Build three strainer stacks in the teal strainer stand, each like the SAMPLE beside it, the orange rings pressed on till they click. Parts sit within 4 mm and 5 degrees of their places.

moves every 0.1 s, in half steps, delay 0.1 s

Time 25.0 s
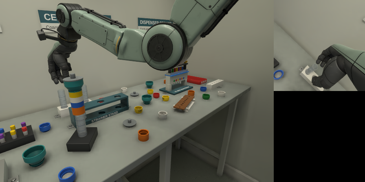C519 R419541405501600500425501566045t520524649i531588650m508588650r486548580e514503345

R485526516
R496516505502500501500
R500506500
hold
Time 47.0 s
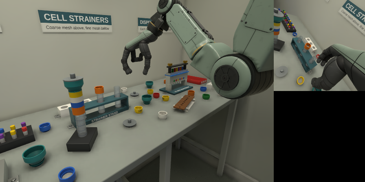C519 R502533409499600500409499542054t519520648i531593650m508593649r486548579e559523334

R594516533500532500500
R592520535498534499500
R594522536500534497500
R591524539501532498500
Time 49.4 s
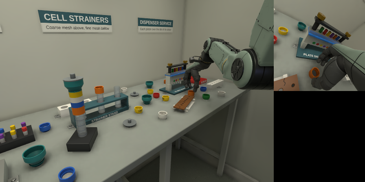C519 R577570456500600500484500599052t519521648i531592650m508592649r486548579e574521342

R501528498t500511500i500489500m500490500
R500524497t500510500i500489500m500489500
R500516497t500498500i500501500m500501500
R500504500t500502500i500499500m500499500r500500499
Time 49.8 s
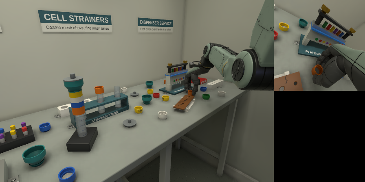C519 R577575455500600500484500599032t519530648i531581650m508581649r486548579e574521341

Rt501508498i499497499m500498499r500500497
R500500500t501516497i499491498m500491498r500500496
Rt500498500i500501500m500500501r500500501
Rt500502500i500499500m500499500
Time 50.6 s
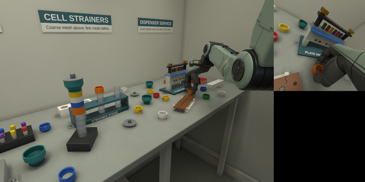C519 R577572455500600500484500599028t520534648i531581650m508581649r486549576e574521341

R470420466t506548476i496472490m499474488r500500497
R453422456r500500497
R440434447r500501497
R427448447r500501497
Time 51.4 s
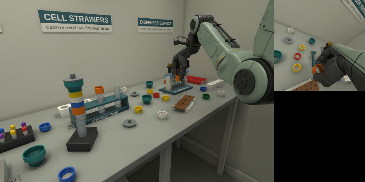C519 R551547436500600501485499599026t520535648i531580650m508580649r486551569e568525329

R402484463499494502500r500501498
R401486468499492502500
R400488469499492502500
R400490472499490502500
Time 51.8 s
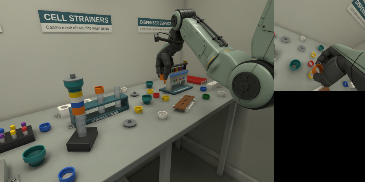C519 R526543427500600501479499598026t520535648i531580650m508580649r486552567e563525326

R397490475499490502500
R398490478499490502500
R398492478500488500500
R398494478500488500500
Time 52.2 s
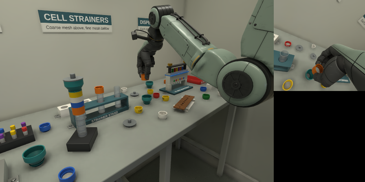C519 R506541422500600500473500596026t520535648i531580650m508580649r486552567e559524328

R399496476499490502500
R400498475499490502500
R407502475500490503500
R432512480500494503500
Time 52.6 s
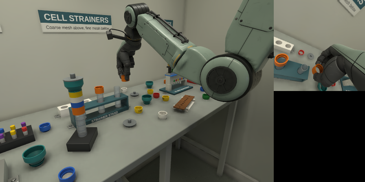C519 R483541416501600500465500594026t520535648i531580650m508580649r486552567e550522332

R463518486499496502500
R485514493
hold
R500500500502500501500
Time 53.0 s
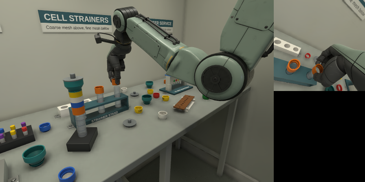C519 R476544413500600500463500593026t520535648i531580650m508580649r486552567e547521332

hold
hold
R501506498
R502514497
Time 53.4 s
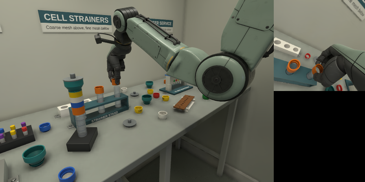C519 R476544413500600500463500593026t520535648i531580650m508580649r486552567e547522332

R502516497
R501516498
R500518500
R500520500
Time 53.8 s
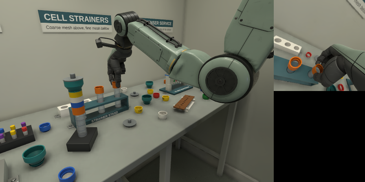C519 R476548413500600500463500593026t520535648i531580650m508580649r486552567e549522330

R500522500
R500532500
R501536498
R501538498
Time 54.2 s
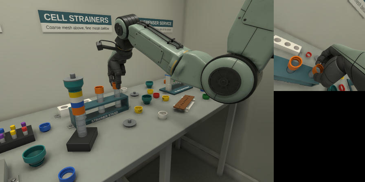C519 R476549413499600502463498593026t519534648i531580649m508580648r486552567e549522330

R500540500
R500534500
R500504500t507549476i496474491m499476490
R501488498
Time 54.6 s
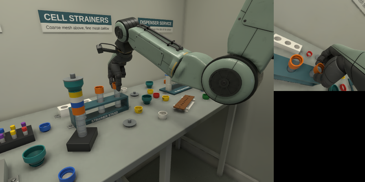C519 R476551413499600501463499593026t519534648i531579649m508579648r486552567e549523330

R500486500
hold
hold
hold
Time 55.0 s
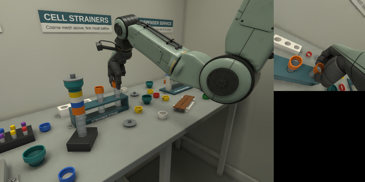C519 R476549413500600500463500593026t519534648i531580650m508580649r486552567e549522330

hold
hold
Rt506543481i496477492m499478491
R501498498t502519495i498490498m499491497
R500496500t500499500i500501500m500499500
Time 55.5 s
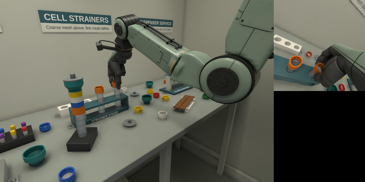C519 R476549413500600500463500593026t519534648i531580650m508580649r486552567e549522330

Rm500501500
R498498499i500501500
R498496499t500501500i500501500m500501500
R500492500t500499500i500502500m500502500
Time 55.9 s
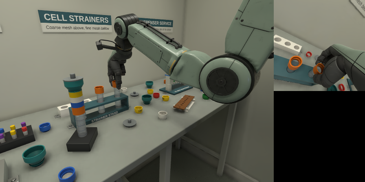C519 R476548413500600500463500593031t519531648i532581650m508582649r486552567e549522330

R500490500t500494500i500506500m500506500r500499502
R500480500t501489500i499510500m500511500r500497507
R500466500r500497509
R500448500t501495501i499504500m500505501r500498508
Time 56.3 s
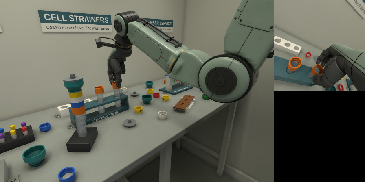C519 R476545413500600500463500593046t519524648i531589650m508590649r486549571e547522331

R500432500m500500501r500500506
R500420500498498499500i500499500m500498500r500500504
R500410500
R500408500
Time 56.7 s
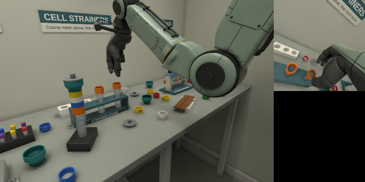C519 R476531413500600500462500592051t519521649i530591650m508592650r486549578e544520335

R500410500
R500426500
R500454500
R500512500
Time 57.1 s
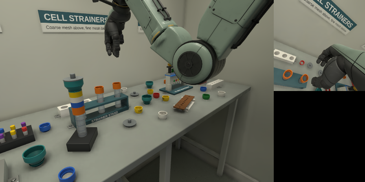C519 R476511413500600500462500592050t519521649i531591650m508591650r486548579e535514344

R499568502500500500500
R500592500
R501592498
R501578498502502501500
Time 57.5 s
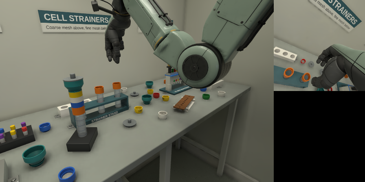C519 R476522413500600500462500592050t519521649i531591650m508591650r486548579e540518339

R500560500
R500532500
R500510500500500500500
hold
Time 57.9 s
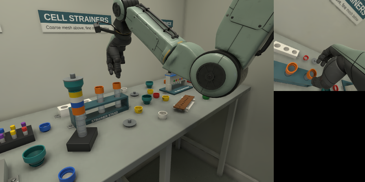C519 R476535413500600500463500593050t519521649i531591650m508591650r486548579e545520334

hold
hold
B496500494
B489500485
B482500473
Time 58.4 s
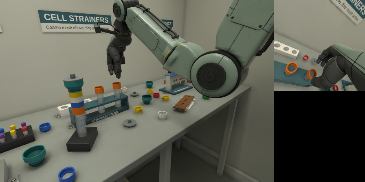C519 R478536414500600500464500593050t520521649i531591650m508591650r486548579e547520334

R507496498 B476501463
B470501455
R504500501 B465502450
B462502444
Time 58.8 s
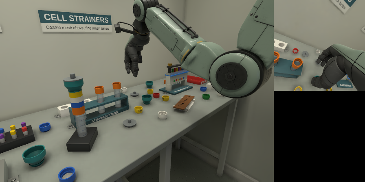C519 R498535418500600500473500596050t520521649i531591650m508591650r486548579e558520332

B460502441
R501498498 B459502440
B459502440
B461502443
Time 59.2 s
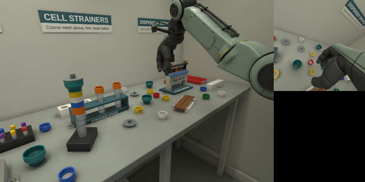C519 R536536421500600500491500600050t520521649i531591650m508591650r486548579e578521325

B464502448
B469502454
B475501463
B481501473
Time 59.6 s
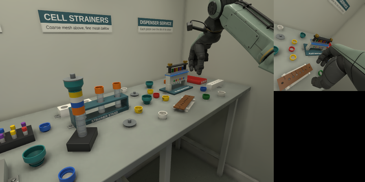C519 R570535418500600500508500600050t520521649i531591650m508591650r486548579e596521316

R496502502 B487501483
R494502501 B495501492
B505500496
B515500491
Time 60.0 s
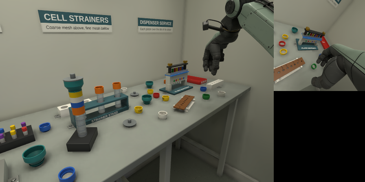C519 R581535415500600500514500599050t520521649i531591650m508591650r486548579e601521313

B526500483
B536500476
R501502506 B544499470
B550499466
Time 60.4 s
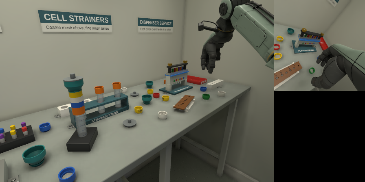C519 R583535428500600500519500598050t520521649i531591650m508591650r486548579e598521328

B554498466
B556498465
B555498467
B552499469
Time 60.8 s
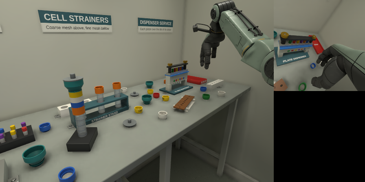C519 R592535454500600500529500596050t520521649i531591650m508591650r486548579e595521352

B546499472
B539499475
B530499481
R498498496 B519500489
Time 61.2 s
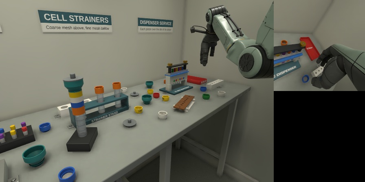C519 R599536472500600500536500593050t520521649i531591650m508591650r486548579e595520367

B508500496
R499496494
hold
hold
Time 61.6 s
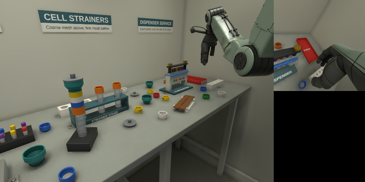C519 R601536477500600500539500592050t520521649i531591650m508591650r486548579e595520372

hold
hold
hold
hold
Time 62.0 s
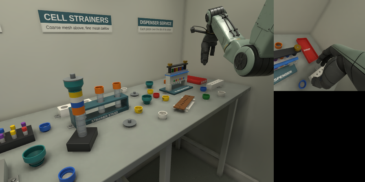C519 R601536477500600500538500592050t520521649i531591650m508591650r486548579e595521372

hold
hold
R505496519t500499500i500501500m500501501
R511494541t500498500i500502500m500502501
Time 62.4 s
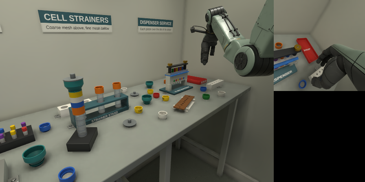C519 R601535476500600500538500592050t520521649i531591650m508591650r486548579e595521372

R516500566m500502500
R516508586500502500500
R510514597
R500520600
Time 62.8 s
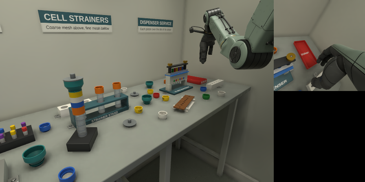C519 R604536493500600499539501592054t519520649i531593650m508593650r486548579e596513388

R487524594503502500500
R475528590
R461532581503502500500
R447534570
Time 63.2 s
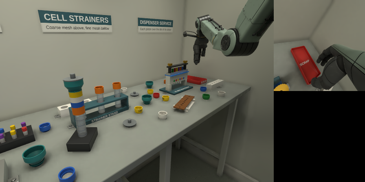C519 R601541512500600499540501592054t519520649i531593650m508593650r486548579e595506399

R431538558
R418538542
R409538525
R404538511
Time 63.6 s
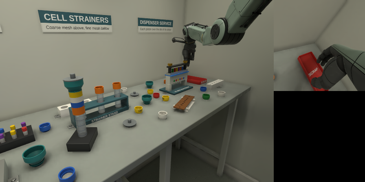C519 R587549525500600499540501592054t519520649i531593650m508593650r486548579e588496410

R404538496
R406538484
R413542477
R424546473500498500500
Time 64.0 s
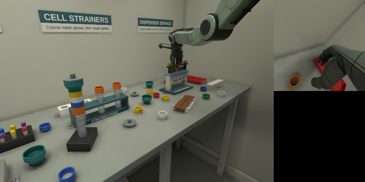C519 R566558524500600500540500592054t519520649i531593650m508593650r486548579e578493412

R447546476
R473540486
R489526494
hold
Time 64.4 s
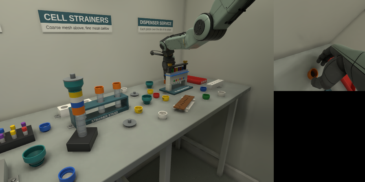C519 R554568519501600499540500592054t519519649i531593650m508593650r486548579e572492410

hold
R500512497t500502500i500499500m500499500
R500526497t500506500i500495500m500495500
R498530499t500509500i500492500m500492500
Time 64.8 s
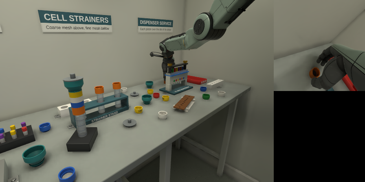C519 R554570519500600500540500592054t519520649i531593650m508593650r486548579e571492410

R500524500t500511500i500489500m500490500
R500512500t500510500i500489500m500489500
R500504500t500504500i500494500m500495500
Ri500499500m500499500
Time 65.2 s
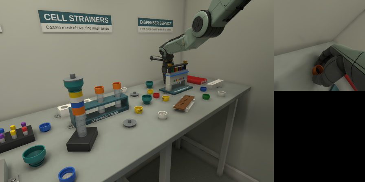C519 R553575519500600499540500592032t520531649i531582650m508583650r486548579e571490412

Rt500506498i500498499m500499499r500500499
Rt501513496i499495498m500496498r500500497
Rt501516496i499492498m500493498r500500496
R498496499t502520494i499490497m499490496
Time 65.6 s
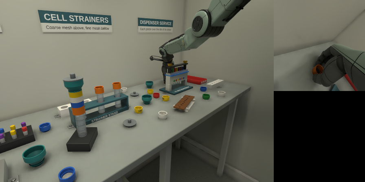C519 R553575519500600500540500592029t520532648i531580650m508582650r486548578e571489413

R492480494502498501500t504535487i498482494m499483493r500500497
R484462485t507550476i496474490m499475488r500500497
R473452473500496500500t506550475i496474490r500500497
R462450465498494499500i496473490m499474488r500501497
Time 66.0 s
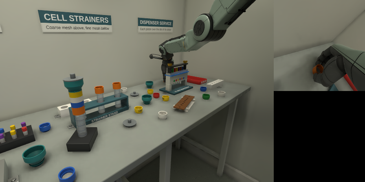C519 R551570517500600500538500592026t520535648i531579649m508581649r486548574e571497406

R455450457498494499500t506549475r500501497
R445448447500492500500r500501497
R438446436500492500500
R436448432498490499500r500501498
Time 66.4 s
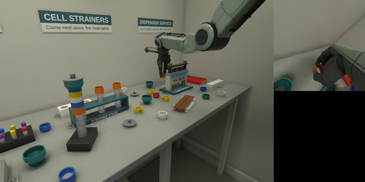C519 R542560508500600501534499594025t520535648i532578649m507581649r486550570e569503398

R435452431498490499500
R435458428497490500500
R435462428497488500500m500473488r500501499
R434464425498486499500
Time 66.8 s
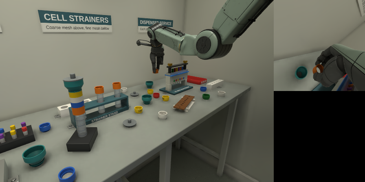C519 R526548490500600501526499597025t520535648i532578649m507581649r486550568e565509386

R434466422498486499500
R433466424499488502500
R433470424497488500500
R432474421497486500500
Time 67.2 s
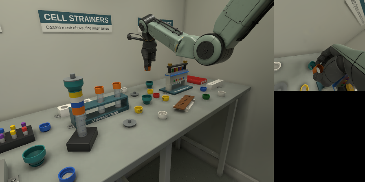C519 R512540473500600501516499599025t520535648i532578649m507581649r486551568e561512378

R432476421498486499500
R432478421498486499500
R431480420499486502500
R432482418499486502500
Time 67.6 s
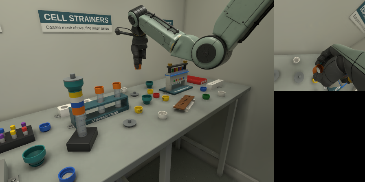C519 R499535457500600501507499600025t520535648i532578649m507581649r486551568e558513372

R434486420498486499500
R434488420498486499500
R432490418499486502500
R434492420499486502500
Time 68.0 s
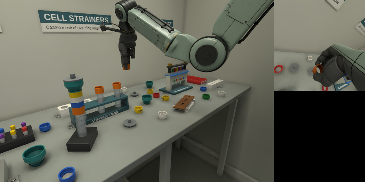C519 R482532436500600501495499600025t520535648i532578649m507581649r486551568e552513364

R435496418497486500500
R434500420497488500500
R434504420500488500500
R435508418500488500500
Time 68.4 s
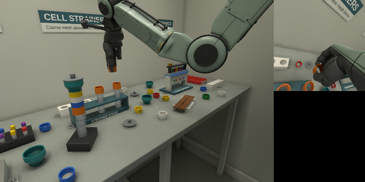C519 R467531418500600500485500599025t520535648i532578649m507581649r486551568e546512357

R435512418499490502500
R434516420499490502500
R437524422499490502500
R440532427499492502500
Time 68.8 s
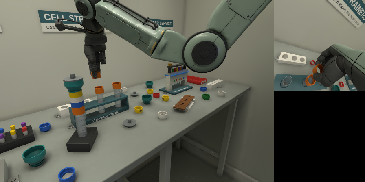C519 R454534402500600501478499598025t520535648i532578649m507581649r486551568e541510352

R447536438500494500500
R465536457500496500500
R482528478499496502500t505548476i495473489
R493514492
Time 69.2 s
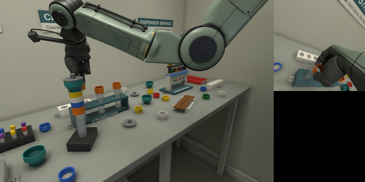C519 R443542388501600501473499596025t520535648i532578649m507581649r486551568e537508347

R500504500
hold
hold
R500506497
